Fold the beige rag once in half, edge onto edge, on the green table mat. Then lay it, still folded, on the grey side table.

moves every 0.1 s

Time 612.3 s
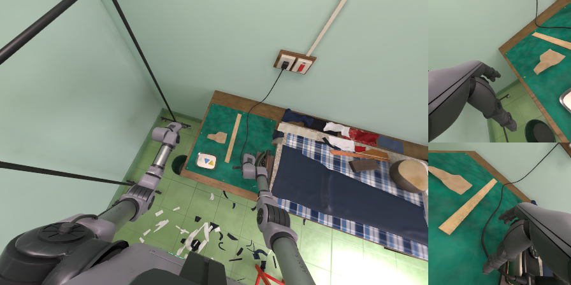C569 R551751307500600500532500595096t515488623i526605624m505606625r484606622l460602603e549643229 L441719347500600500468500405096t515512623i526395624m505394625r484394622l460398603e426650246

hold
R506488511503501499500 L494500499500504500500t500497501i500503501m500504500r500504500l501503501
R514470527508502496500 L484500497500510500500t500493501i499507501m500507500r501507500l501505503
R517459531511503495500 L478500496500513500500t500490501i499510501m500510500r501510500l502507503
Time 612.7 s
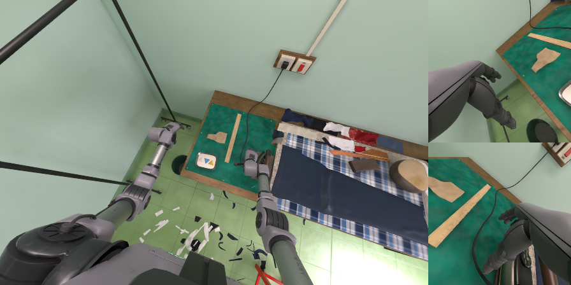C569 R556742315504600508534491594096t515488623i526605624m505606625r484606622l460602603e548644226 L437719346500600500459500409092t515507624i525400626m505399625r484399622l461402605e422649247

R516457524511504495500 L477500496500514500500t500489500i499510500m500511500r501510500l501506503
R515457513510504495500 L478499495500515500500t500490500i499510500m500511500r501511500l501505502
R513455507510504495500 L477499495500515500500t500490500i499510500m500511500r501511500l501506502
R510454500510504496500 L477499496500515500500t500489500i499510500m500511500r501511500l502508502
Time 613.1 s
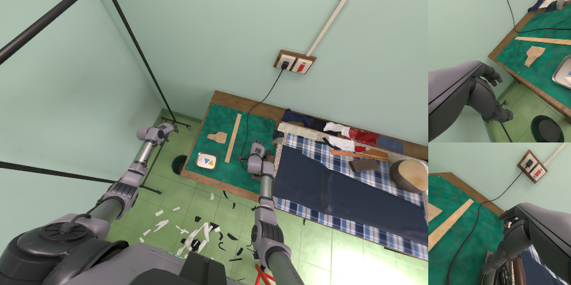C569 R562723321512597523538475589096t515488623i526605624m505606625r484606622l460602603e545649214 L427718344500600500439500420066t515494624i524413626m505413625r486413622l463410608e411646249

R509452494509504496500 L477500496499514500500t500489500i499510500m500511500r501510500l502509501
R508452488508504496500 L477500496499514499500t500489500i499511500m500511500r501510500l502510501
R507449484508504496500 L477499496500515499500t500496500i500502500m500501500r500505500l502508500
R505449479508504497500 L477499496500514500500t501485498i500507499m500504499r500504500l501507500
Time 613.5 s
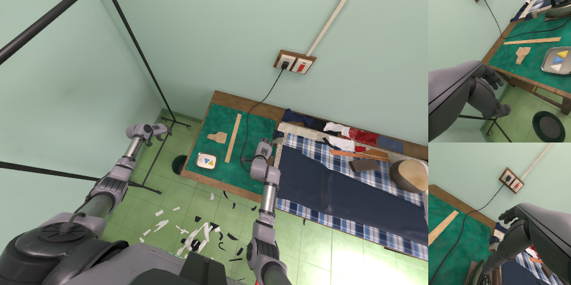C569 R565700316518592534542461582096t515488623i526605624m505606625r484606622l460602603e540653200 L417718342500600500423500436046t515483624i523423626m505422625r487423622l465422609e402641253

R504446473508504497500 L477500496500514500500t500501500i500502500m500502500l500502500
R502446469507504497500 L478500496500514500500t500499500r500502500l500502500
R501445466507505497500 L478500495500515500500t500494499i500505499m500502500
R499443462507505497500 L477499496500515500500t499500500i500500499m500501500
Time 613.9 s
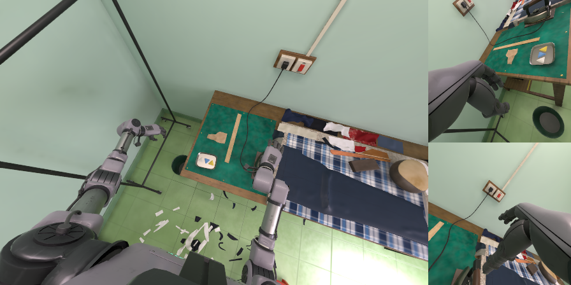C569 R566675302525587543545451574096t515488623i526605624m505606625r484606622l460602603e534653183 L407718340500600500411500454035t516477624i523428625m505426625r487425622l466424609e398636260

R498441458507504498500 L477499496500514501500i500499500l500501500
R498456468505503498500 L484499497500510500500
R500482487 L494500498500505500500
R500497498 L498500501t500501500
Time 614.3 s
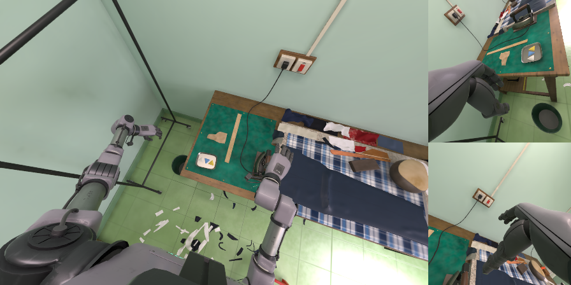C569 R566660291528584547546445570096t515488623i526605624m505606625r484606622l460602603e530652172 L401718339500600501406500466039t515480624i523426625m505426625r487425622l466425609e398632266

R500501500500500500500
R500501500
B501500496
B503501486
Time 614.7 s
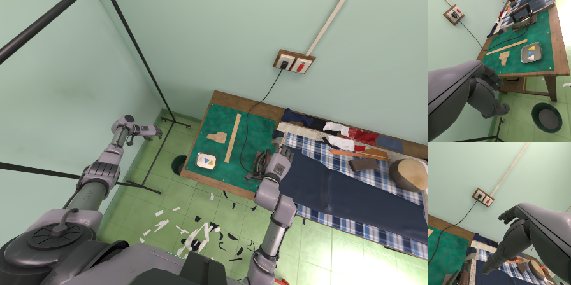C569 R566661291528584547546445570096t515488623i526605624m505606625r484606622l460602603e530652172 L401718339500600500406500466040t515481624i523426625m505426625r487425622l466425609e398632266

B506502473
B510502459
B512502448
B514503440
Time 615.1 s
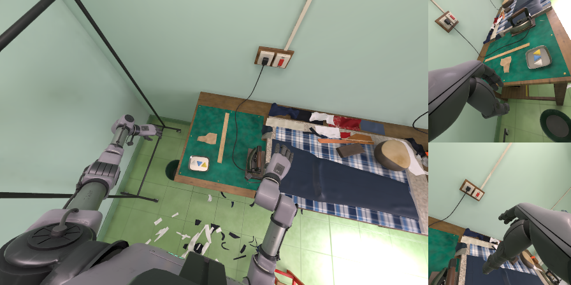C569 R566661291528584547546445570096t515488623i526605624m505606625r484606622l460602603e531652172 L401718340500600501406500466040t515481624i523426625m505426625r487425622l466425609e396632263

B516503432
B517503427
B517503425
B517504427
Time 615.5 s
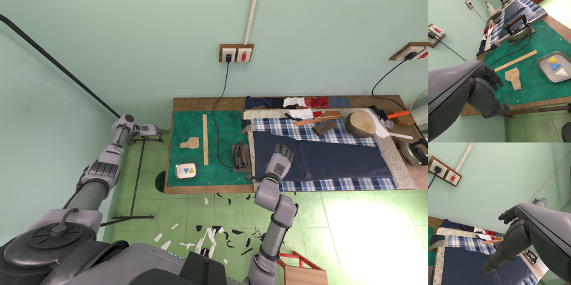C569 R566661291528584547546445570096t515488623i526605624m505606625r484606622l460602603e531652172 L401718340500600500406500466040t515481624i523426625m505426625r487425622l466425609e396632263

B516504432
B515503436
B512502447
B510502457
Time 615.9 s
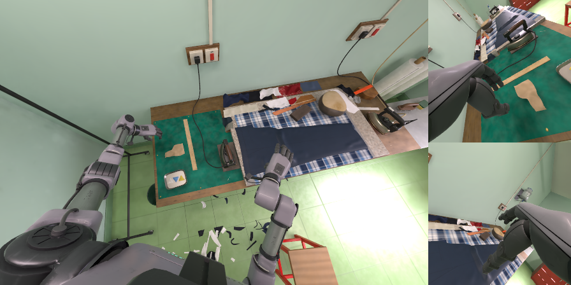C569 R566661291528584547546445570096t515488623i526605624m505606625r484606622l460602603e531652172 L401718339500600500406500466040t515481624i523426625m505426625r487425622l466425609e397632264

B507502468
B504501482
hold
hold
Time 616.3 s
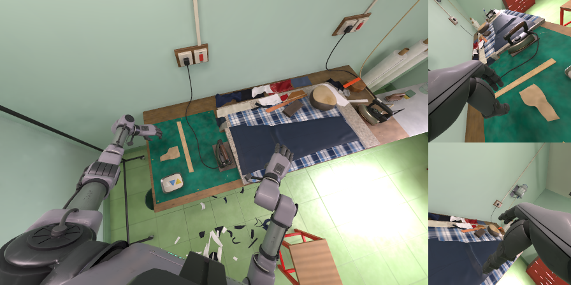C569 R566661291528584547546445570096t515488623i526605624m505606625r484606622l460602603e530652172 L401718339500600500406500466040t515481624i523426625m505426625r487425622l466425609e398632266

hold
hold
hold
R500501500 L500501500
R500505500e500505500 L500505500e500505500
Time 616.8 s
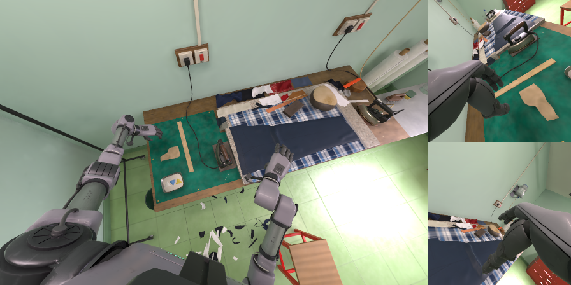C569 R566661291528584547546445570096t515488623i526605624m505606625r484606622l460602603e530652172 L401718339500600500406500466040t515481624i523426625m505426625r487425622l466425609e398632266

R500512500e500512500 L500511500e500512499
R500518500e500518500 L500518500e500518500
R500522500e500520499 L500523500e502520503
R500525500e500520499 L500526500e504520505
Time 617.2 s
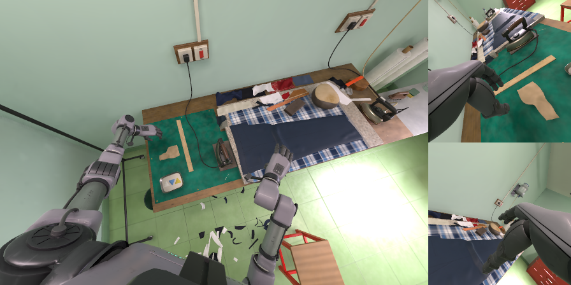C569 R566662291528584547546445570096t515488623i526605624m505606625r484606622l460602603e530652171 L401719339500600500406500466040t515481624i523426625m505426625r487425622l466425609e399632267

R500523500e500520499 L500523500e502520503
R500522500e500521499 L500522501e501520502
R500520500e500521500 L500521500e500521500
R500520500e500521500 L501520500e500521499
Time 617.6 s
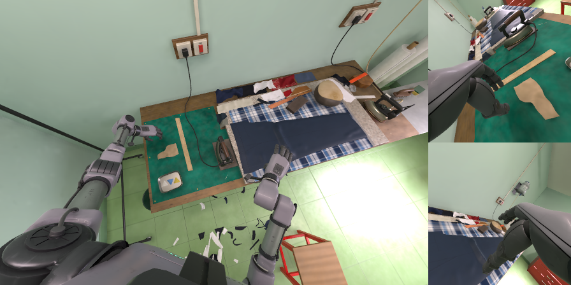C569 R566662291528584547546445570096t515488623i526605624m505606625r484606622l460602603e530652171 L401720340500600500406500466040t515481624i523426625m505426625r487425622l466425609e399632268

R500520500e500520500 L500520500e499521499
R500519500e500521500 L500519500e499521499
R500519500e500520500 L500519500e500520499
R500519500e500519500 L500520500e500519500
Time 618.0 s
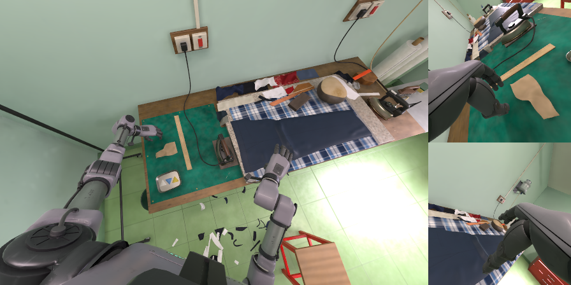C569 R566662291528584547546445570096t515488623i526605624m505606625r484606622l460602603e530653171 L401720339500600500406500466040t515481624i523426625m505426625r487425622l466425609e399633268

R500520500e500520500 L500520500e500520500
R500519500e500520500 L500519500e499520500
R500516500e500520501 L500516500e497520497
R500511500e500518501 L500511501e495519494
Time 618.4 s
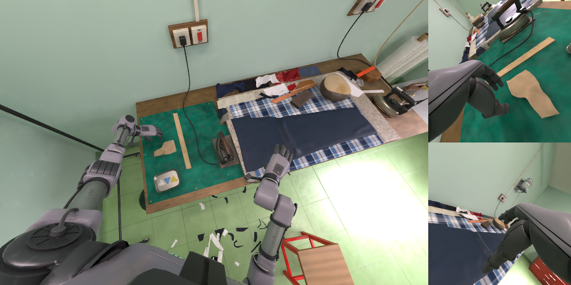C569 R566662291528584547546445570096t515488623i526605624m505606625r484606622l460602603e530652171 L401719339500600500406500466040t515481624i523426625m505426625r487425622l466425609e399632267

hold
hold
hold
hold
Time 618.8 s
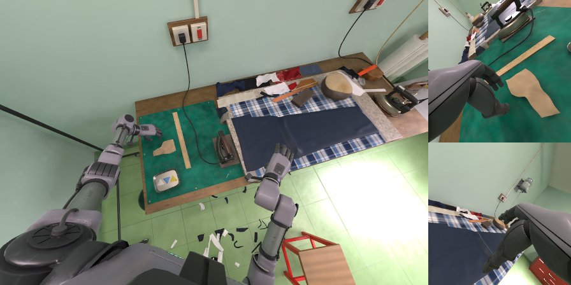C569 R566660291528584547546445570096t515488623i526605624m505606625r484606622l460602603e530652172 L401718340500600501406500466040t515481624i523426625m505426625r487425622l466425609e398632266

hold
R500501500 L510511488500499500500
L519521477500498500500
L521526474
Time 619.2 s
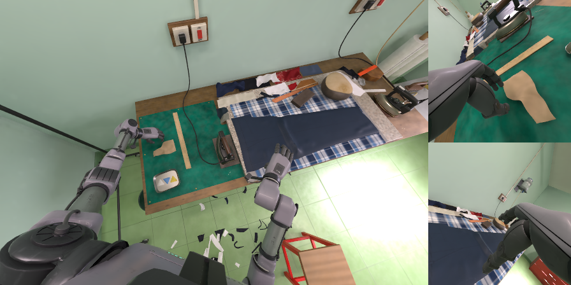C569 R566661291528584547546445570096t515488623i526605624m505606625r484606622l460602603e530652172 L405722335500600500407500464040t515481624i523426625m505426625r487425622l466425609e398636260

L516523481500499500500
L511520488500499500500
L507520491
L504519496
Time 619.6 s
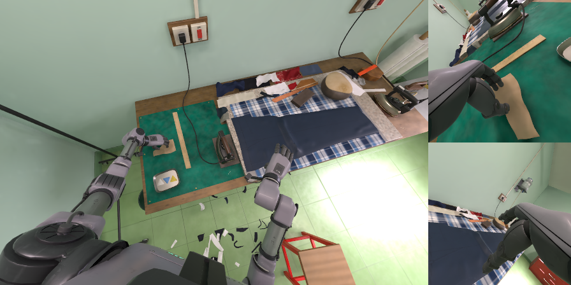C569 R566661291528584547546445570096t515488623i526605624m505606625r484606622l460602603e530652172 L410732328500600500407500463040t515481624i523426625m505426625r487425622l466425609e402639257

L502516500
L500512501
L500509500
L499506500
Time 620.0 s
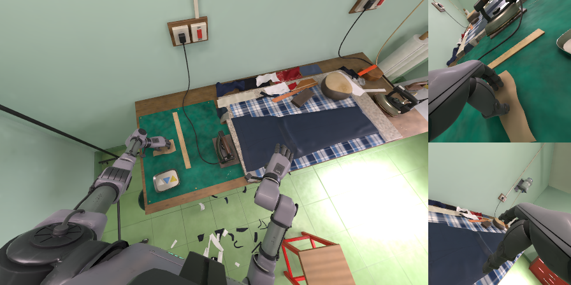C569 R566661291528584547546445570096t515488623i526605624m505606625r484606622l460602603e530652172 L411737328500600500407500463040t515481624i523426625m505426625r487425622l466425609e406638263

L500503500
hold
Lm500499500
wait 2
L501502499t500497500i500503500m500503500r500504500l501504500
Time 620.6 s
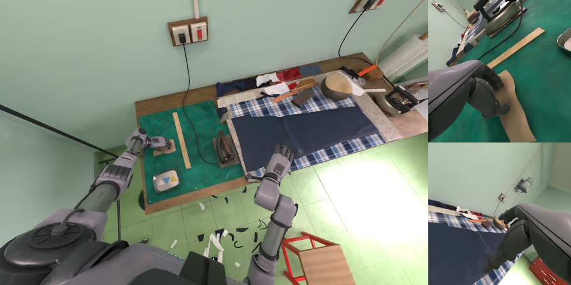C569 R566661291528584547546445570096t515488623i526605624m505606625r484606622l460602603e530652172 L411738328500600500407500463040t515481624i523426625m505426625r487425622l466425609e407637265

L502502499t500496500i500505500m500504500r500505500l501505500
Lt500496500m500504500r500505500l501505500
Lt500496500i500504500m500504500r500505500l501505500
Lt500496500i500504500m500504500r500505500l501505500
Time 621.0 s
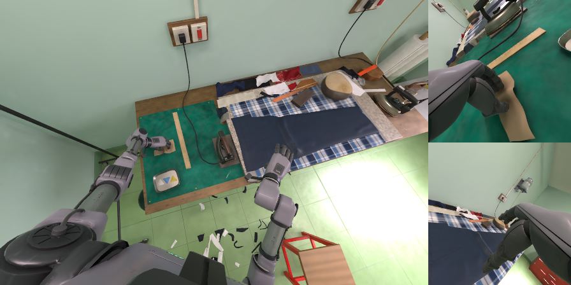C569 R566661291528584547546445570096t515488623i526605624m505606625r484606622l460602603e530652172 L412738329500600500407500463032t515477624i523430625m505430625r487431622l467431609e407638265

Li500504500m500504500r500505500l501505500
Lt500496500i500504500m500504500r500505500l501505500
Lt500496500i500504500m500504500r500505500l501505500
Lt500496500i500504500m500504500r500505500l501505500
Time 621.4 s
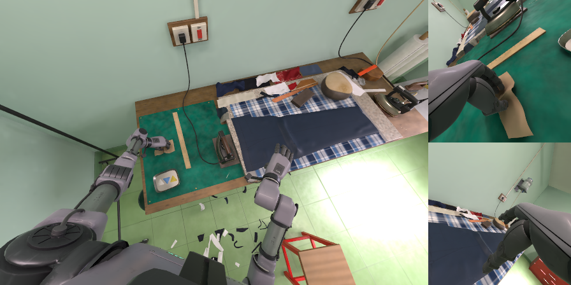C569 R566661291528584547546445570096t515488623i526605624m505606625r484606622l460602603e530652172 L412738329500600500407500463023t514473624i522435625m505435625r488438622l469437609e407638265

Lt501496500i500504500m500504500r500505500l501505500
Lt501496500i500504500m500504500r500505500l501505500
Lt500495500i500504500m500504500r500505500l501505500
Lt500495500i500504500m500505500r500506500l501505500
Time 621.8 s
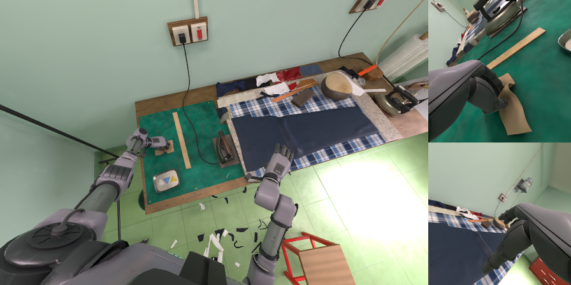C569 R566661291528584547546445570096t515488623i526605624m505606625r484606622l460602603e530652172 L411738329500600500407500463013t515469624i522440625m505441625r488444622l470444609e407638264

Lt500495500i500504500m500505500r500506500l501505500
Lt500495500i500504500m500505500r501506500l501505500
Lt500495500i500504500m500505500r501506500l501505500
Lt500495500i500504500m500505500
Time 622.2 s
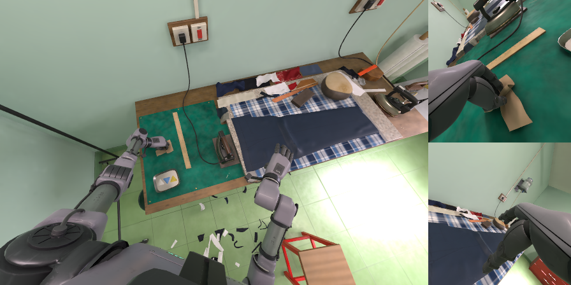C569 R566661291528584547546445570096t515488623i526605624m505606625r484606622l460602603e530652172 L411738329500600500407500463005t515465625i521445625m505446625r489451622l471449610e407638264

L501500498t500494500i500504500m500505500
L499494498499500501500t500493500i500505500m500505500
L497487498499499502500t501492499i499506499m500505499
L494479498498499504500i499507498m500505499
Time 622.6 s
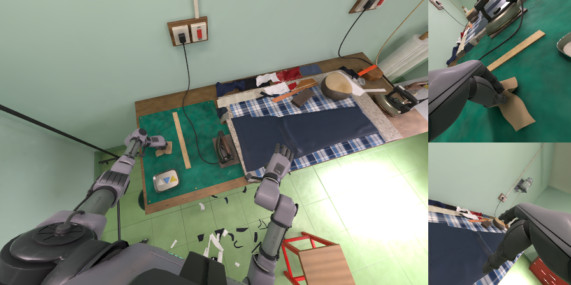C569 R566661291528584547546445570096t515488623i526605624m505606625r484606622l460602603e530652172 L410734328497600499407497463000t515463626i521447626m505449627r489453622l472451609e404639259

L493475496498500505500t501490497i500505498m500504498
L491475494498500506500t501489497
L489479492497500507500
L486482489496500508500
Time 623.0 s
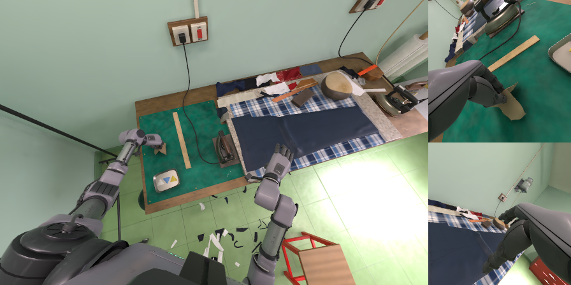C569 R566661291528584547546445570096t515488623i526605624m505606625r484606622l460602603e530652172 L406724325487599495408486463000t515463626i521447626m505449627r489453622l472451609e396640249

L483483486496500509500
L481485482496500511500
L481486481495500511500
L488491487497500507500
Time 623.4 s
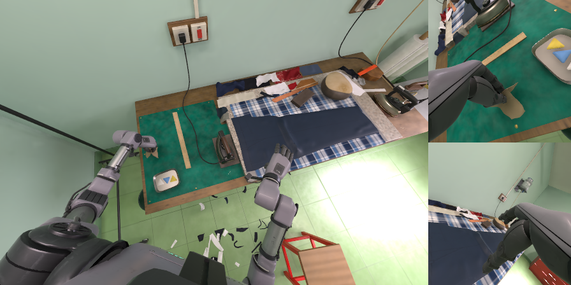C569 R566661291528584547546445570096t515488623i526605624m505606625r484606622l460602603e530652172 L397717317472595489412470464000t515463626i521447626m505449627r489453622l472451609e388637241

L495497496
hold
L500500501499500500500
hold
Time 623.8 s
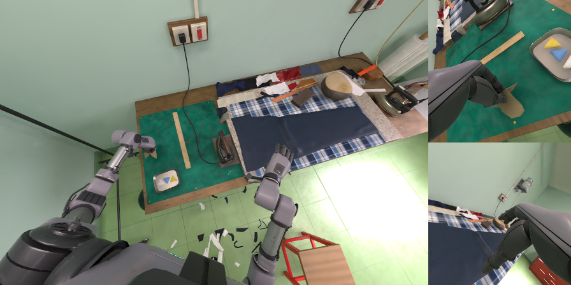C569 R566661291528584547546445570096t515488623i526605624m505606625r484606622l460602603e530652172 L397717317471595488412469464000t515463626i521447626m505449627r489453622l472451609e387637241

hold
hold
L511513504498500506500
L521524509495500513500
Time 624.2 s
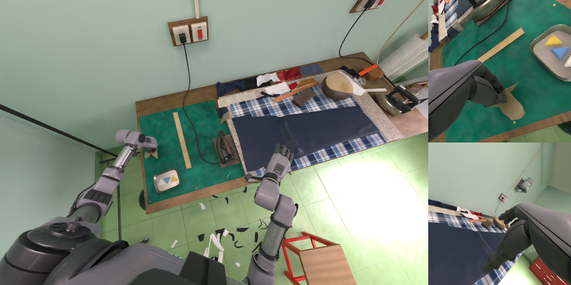C569 R566661291528584547547445570096t515488623i526605624m505606625r484606622l460602603e530652172 L399720318466593486414463465000t515463626i521447626m505449627r489453622l472451609e392639242

L529526511494500515500
L526522511494501514500
L523519509495501513500
L524518509496500512500
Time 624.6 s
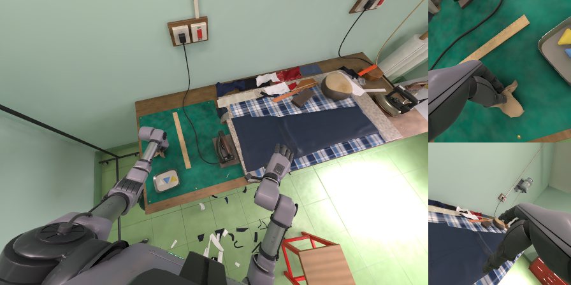C569 R566661291528584547546445570096t515488623i526605624m505606625r484606622l460602603e530652172 L409730322448582478423443469000t515463626i521447626m505449627r489453622l472451609e416646252

L525517509496500511500
L523515510496501510500
L522513510497501510500
L520511508498500508500
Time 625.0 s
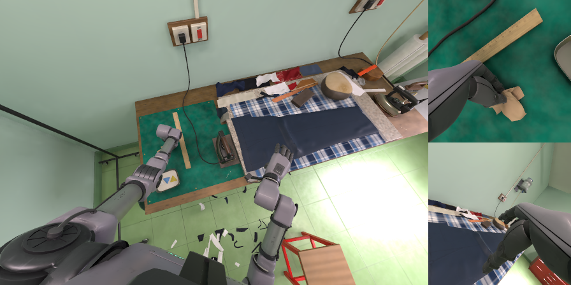C569 R566661291528584547546445570096t515488623i526605624m505606625r484606622l460602603e530652172 L418736326436573474433431473000t515463626i521447626m505449627r489453622l472451609e434643265

L512506504499500505500
hold
hold
hold
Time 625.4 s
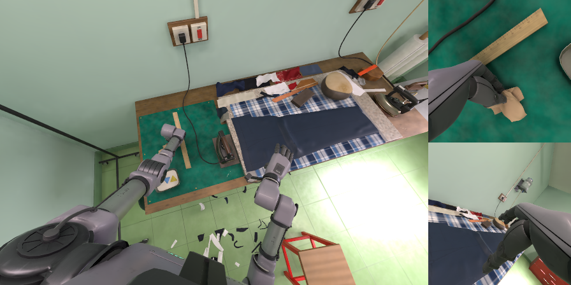C569 R566661291528584547546445570096t515488623i526605624m505606625r484606622l460602603e530652172 L420736326434571474435429473000t515463626i521447626m505449627r489453622l472451609e439640270

L500500500
Lt501491497m500503498r500499500l500499500
L501499500t501498498i500498500m500496499r499493500l498493501
L502498501t500508499i501487501m500486500r499483501l497484501
L502498501t500513499i501489499m500484499r498481501l496482501
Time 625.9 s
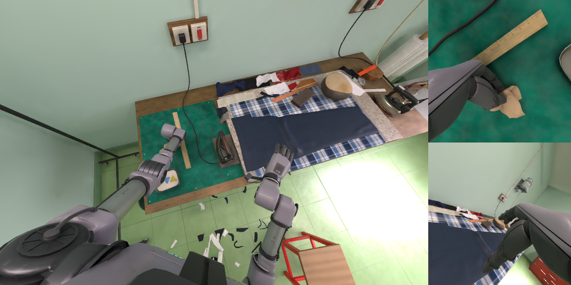C569 R566661291528584547546445570096t515488623i526605624m505606625r484606622l460602603e530652172 L420736326434570474435429474004t515463625i521444626m505444626r489447622l470444610e439640270

L504497502i501487499m500486499r499488500l498489500
L508496502m500488500r499493499l499496499
L512495503m500489501r500495499l499496499
L512494504m500491501
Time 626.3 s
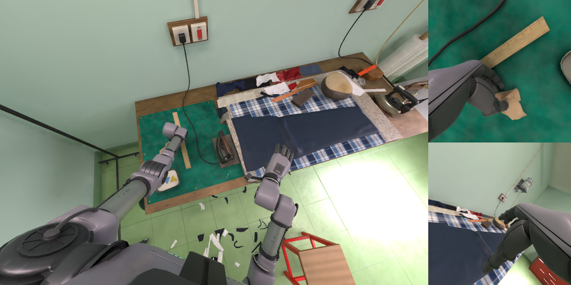C569 R566661291528584547546445570096t515488623i526605624m505606625r484606622l460602603e530652172 L424734328434571474435429473030t515475624i522431625m505429625r487432622l467432610e440640269

L508492505500500499500m500494501
L502491505501500497500m500501501
L495490505502500494500m500504500
L491488507504500489500
